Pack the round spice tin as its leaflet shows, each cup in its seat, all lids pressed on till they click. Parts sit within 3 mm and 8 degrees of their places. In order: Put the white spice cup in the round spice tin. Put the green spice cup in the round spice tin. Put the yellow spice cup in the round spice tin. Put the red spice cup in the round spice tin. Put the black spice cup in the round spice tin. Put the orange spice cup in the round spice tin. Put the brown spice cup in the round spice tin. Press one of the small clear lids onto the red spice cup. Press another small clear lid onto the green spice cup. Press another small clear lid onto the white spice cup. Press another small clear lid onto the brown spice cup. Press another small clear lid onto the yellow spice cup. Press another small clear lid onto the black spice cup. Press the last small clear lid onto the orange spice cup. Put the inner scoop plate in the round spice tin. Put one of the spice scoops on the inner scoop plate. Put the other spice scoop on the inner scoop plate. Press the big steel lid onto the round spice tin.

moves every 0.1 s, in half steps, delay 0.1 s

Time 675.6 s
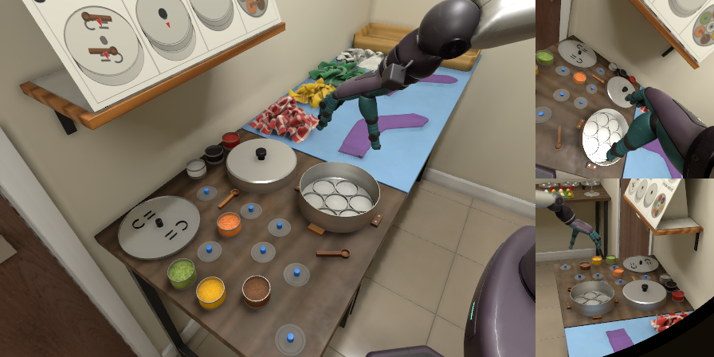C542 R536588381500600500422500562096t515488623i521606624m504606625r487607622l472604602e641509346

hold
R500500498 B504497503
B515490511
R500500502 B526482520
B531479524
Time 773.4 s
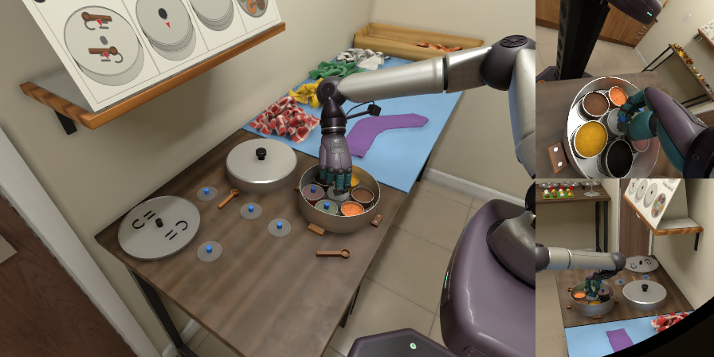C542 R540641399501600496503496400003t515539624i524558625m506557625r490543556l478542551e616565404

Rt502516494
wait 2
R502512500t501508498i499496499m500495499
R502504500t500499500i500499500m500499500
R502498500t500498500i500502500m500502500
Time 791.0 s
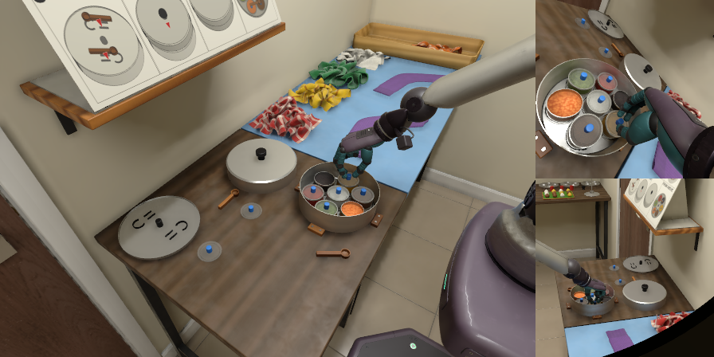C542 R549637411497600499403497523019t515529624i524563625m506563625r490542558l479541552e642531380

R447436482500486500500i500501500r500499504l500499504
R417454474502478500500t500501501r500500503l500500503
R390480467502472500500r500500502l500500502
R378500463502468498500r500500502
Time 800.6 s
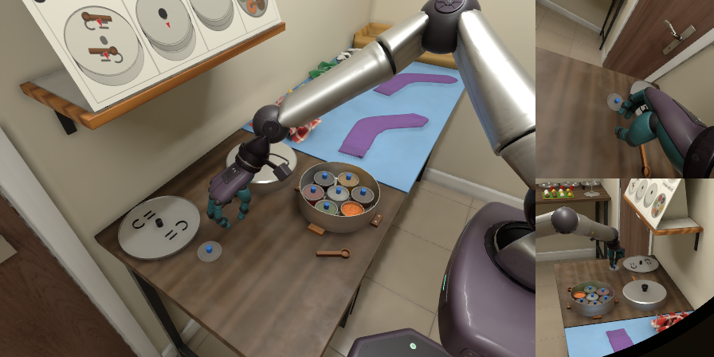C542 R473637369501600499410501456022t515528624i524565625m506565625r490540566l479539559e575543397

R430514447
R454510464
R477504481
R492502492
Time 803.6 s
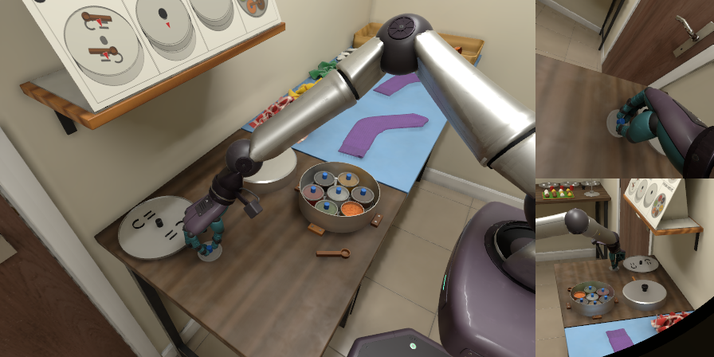C542 R461649360500600500411500455006t515534624i524555626m506555625r490540565l479539559e557550393

R549434512r500500497l501500497
R581430520500502500500t501511497m500495498r500500497l501501498
R607438527l501501498
R624454533t502513495i498492497m500494497r500500497l500500498
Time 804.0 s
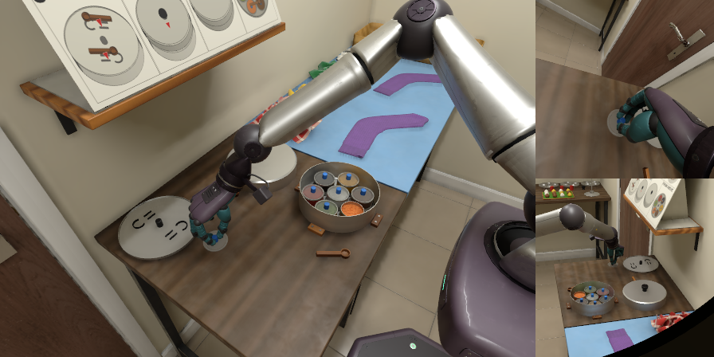C542 R470638362500600501410500456004t515536624i524555625m506555625r490540561l479540555e570539394

R632466534498500498500t502515495m500493497l500500498
R634476534i498491497r500501497l500500498e635484514
R636480534t502515495l500501498e640490508
R634480536500502498500e646496500
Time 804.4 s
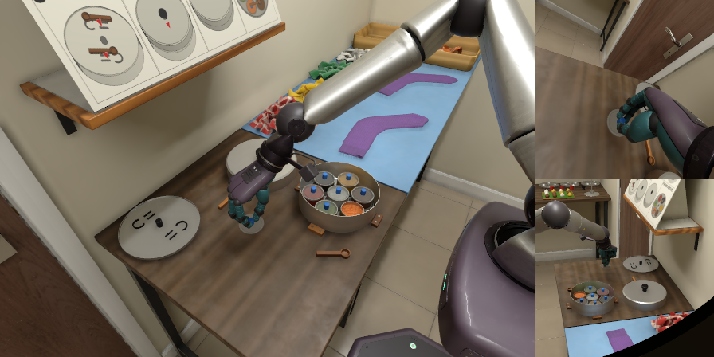C542 R492633368500600500410500456003t515536624i524555625m507555625r491541558l479540553e593535397

R636480536m499493496r499501499l500501499e646500490
R634482536e647504480
R636482534
R634482534r500501499
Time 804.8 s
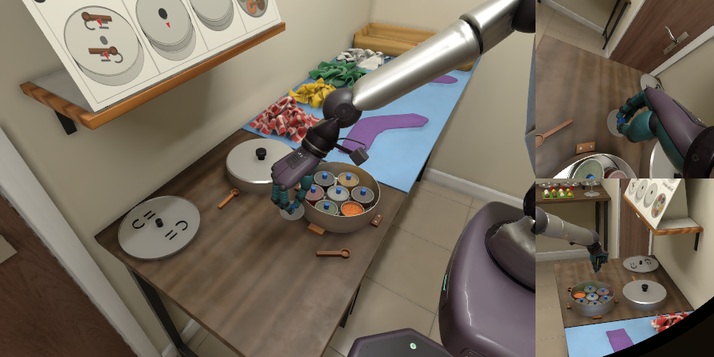C542 R515629375500600500410500457003t515536624i524555626m506554625r490542557l478541551e619535394

R636484534
R628494532498502498500
R615508529
R589522522
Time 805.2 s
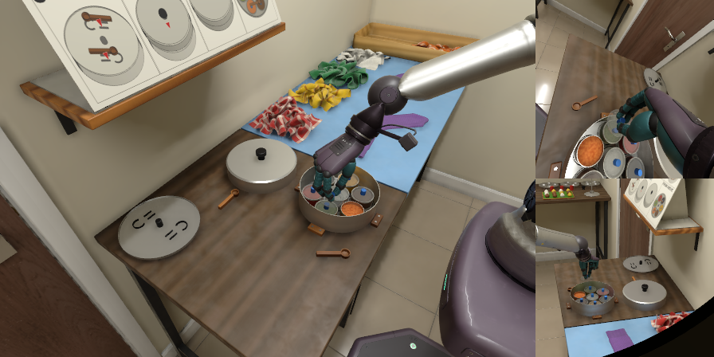C542 R538627381500600500409500458003t515536624i524555626m506554625r490542556l478541551e642538385

R557532514
R526528505
hold
R502506500
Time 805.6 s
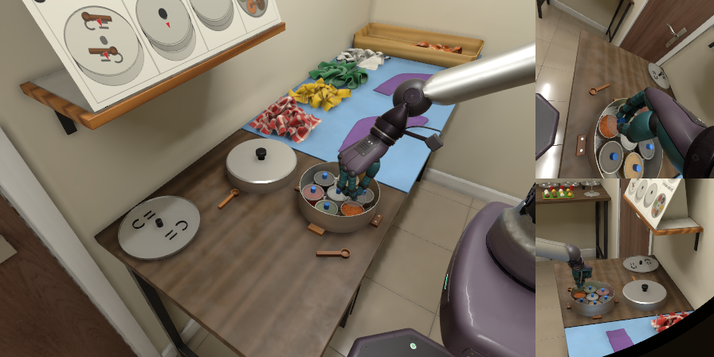C542 R547632384501600499409500458003t515536624i524555626m506554625r490542556l478541551e648542382

hold
hold
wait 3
R498500498
hold
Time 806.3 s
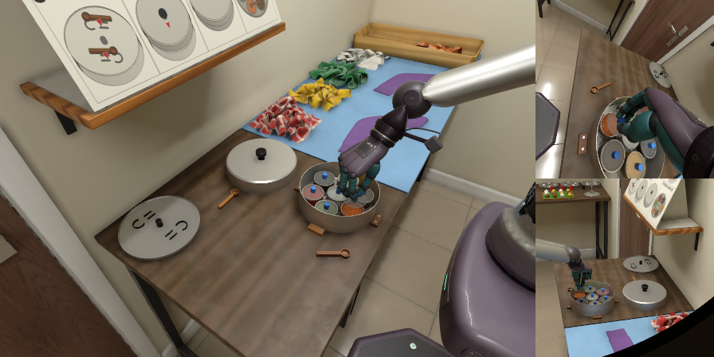C542 R547632384501600500409501458003t515536624i524555626m506554625r490542556l478541551e647541382

R498500498
hold
hold
R500514498498500502500
R500528498494500504500
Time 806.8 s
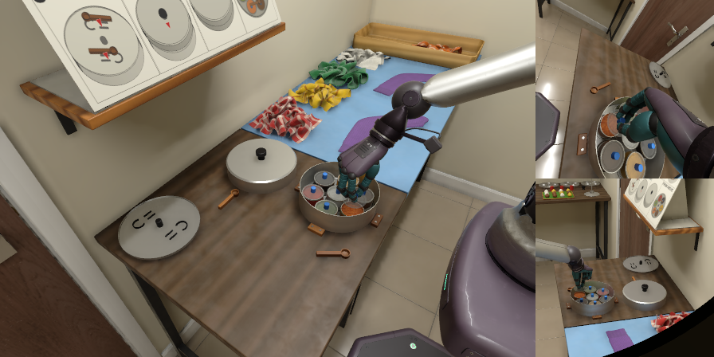C542 R547632384501600500409501458003t515536624i524555626m506554625r490542556l478541551e647542383

R500538498494500504500e509546516
R500538500496500504500e507540514
R500532500e502526510
R500526498e496518508
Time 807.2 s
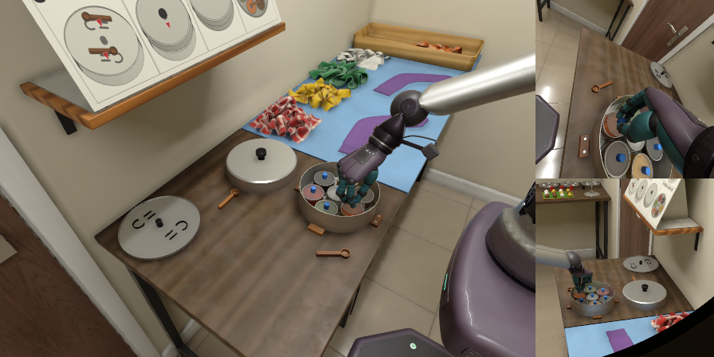C542 R547638384499600497409498458003t515536624i524555626m506554625r490542556l478541551e648548385

R500524498
R500522498
R500520500i497491496m500495498
hold
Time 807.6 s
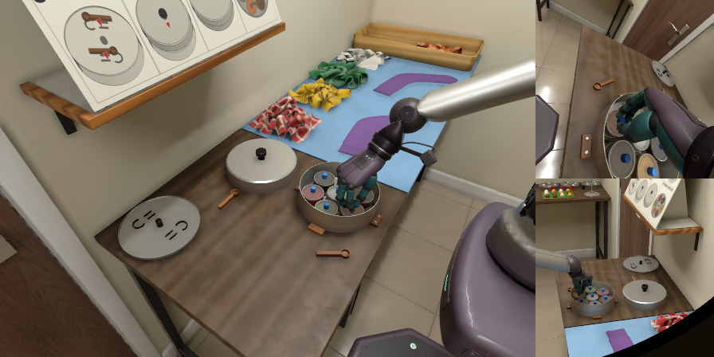C542 R547641383498600496409497458003t515537624i525555626m506554624r490542556l478541551e648550386

hold
hold
R500512500t501508498i499495499m500497499
R500506500t500499500i500499500m500499500
R498500500t500498500i500502500m500502500
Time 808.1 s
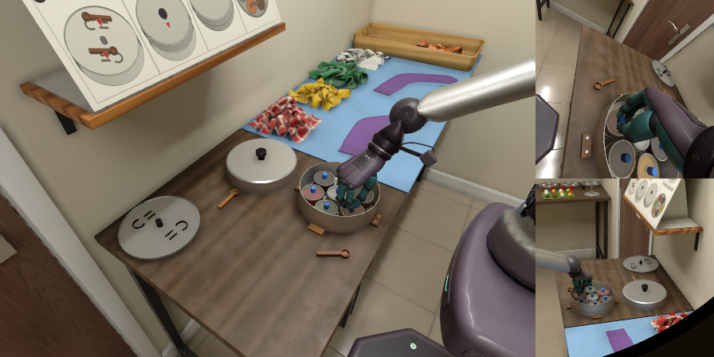C542 R547641383498600497409497458003t515537624i524556626m506554624r490542556l478541551e647550386

R500492500t500496500i500505500m500504500
R500478500t500492500i500510500m500510500r500499502l500499502
R498460498t500492500i500510499m500511500r500497503l500499504
R488444497t500496501i499505500m500507501r500498506l500499503
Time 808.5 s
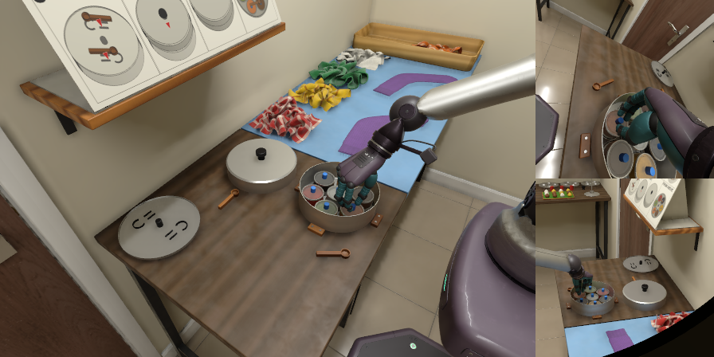C542 R547639384498600496409497458016t515530624i524563626m506561624r490542557l478541552e648549385

R472436497t500498501i499502500m500504501r500499504l501499505
R440446497r500500503
R406466496500502500500r500500502l501499504
R380488493r500500502l500500502e389484561
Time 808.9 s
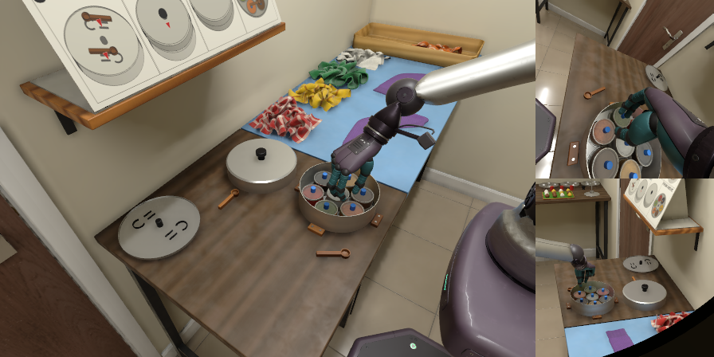C542 R538629383498600497409497458025t515527625i523567625m506567625r490540563l479539558e642542387

R368502494502502500500r500500502e373488562
R366510494r500500502l500500501e364494556
R366512494502502500500e362496546
R366512494502502500500e361502536
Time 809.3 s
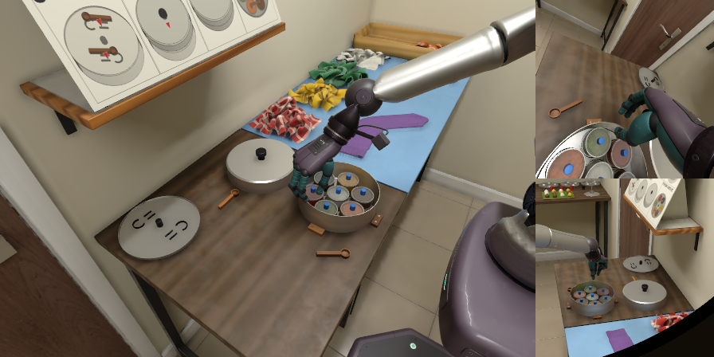C542 R515630383499600497409498459025t515527625i523567625m506567625r490540565l479539560e619541397

R366512494502504500500e363506526
R366512494e365512518
R366512494e368516510
R366512492504502502500e370522504
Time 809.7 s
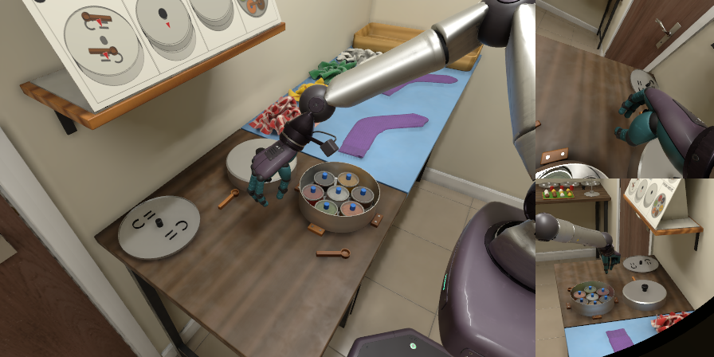C542 R492632382500600497408499460025t515527625i523567625m506567625r490540565l479539560e595542400

R366512492
R366512494
R366512494502502500500
R366512494
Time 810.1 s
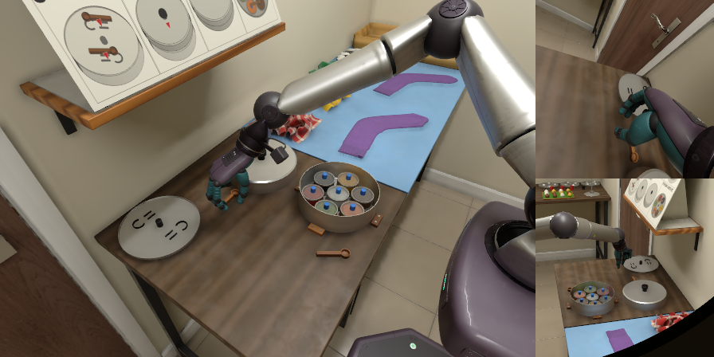C542 R468635381500600499408499461025t515527625i523567625m506567625r490540565l479539560e573548399

R366512494502504500500
R368512494
R368512496
R376510495502502502500
